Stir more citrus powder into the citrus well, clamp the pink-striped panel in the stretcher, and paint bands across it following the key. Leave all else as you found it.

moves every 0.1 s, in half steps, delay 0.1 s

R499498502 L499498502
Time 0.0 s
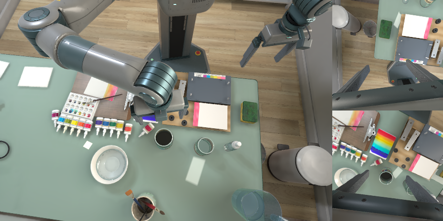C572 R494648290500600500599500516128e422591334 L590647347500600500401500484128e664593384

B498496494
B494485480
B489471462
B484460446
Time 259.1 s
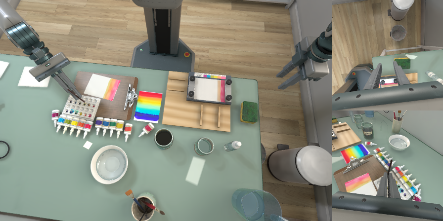C572 R407667318542573447421500438005e327605421 L610653328500600500491500400040e646596404

hold
hold
hold
R499498502
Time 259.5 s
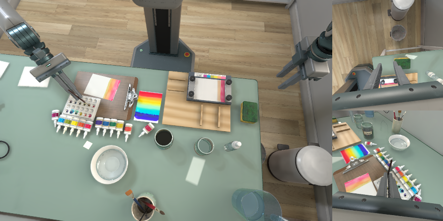C572 R407668318542573446421500438005e327605421 L610653328500600500491500400040e646596404

R499494502
R496492507
R494492511
R494500511
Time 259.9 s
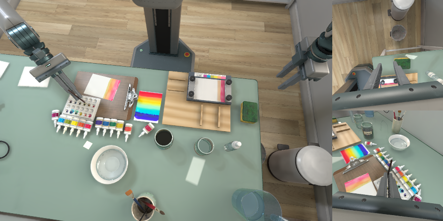C572 R407667318542573447421500438005e327605421 L610653328500600500491500400040e646596404

R495508509
hold
hold
hold
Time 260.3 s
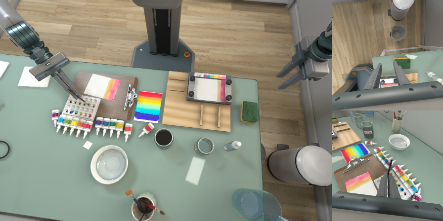C572 R407668319542573446421500438005e327606422 L610653328500600500491500400040e646596404

R499498502
R500494503
R504492501
R507494501
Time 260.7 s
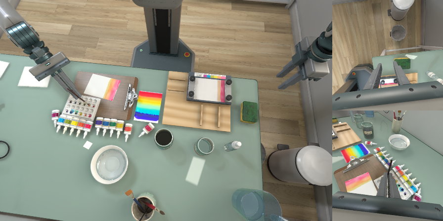C572 R406668319542573446421500438005e327606422 L610653328500600500491500400040e646596404

R507500501
R504508501
hold
hold
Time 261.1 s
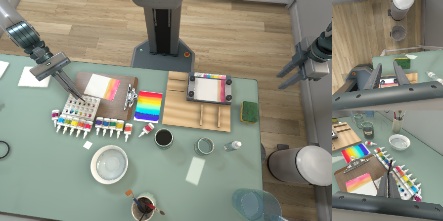C572 R407668319542573446421500438005e327606422 L610653328500600500491500400040e646596404

R500504503
hold
hold
R500498503e501490498
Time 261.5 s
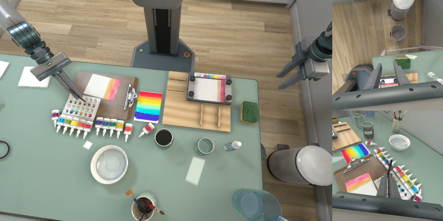C572 R407668319542573446421500438005e327606422 L610653328500600500491500400040e646596404

R499494502
R496492499
R491492495
R491498495
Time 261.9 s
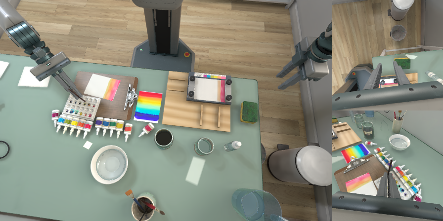C572 R407667319542573447421500438005e327605422 L610653328500600500491500400040e646597404

R494506498
R497508500
hold
R499504502
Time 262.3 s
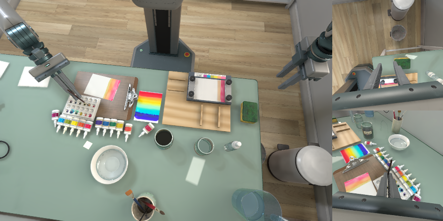C572 R406668318542573447421500438005e327605421 L610653328500600500491500400040e646597404

hold
hold
R499482502
R500456503
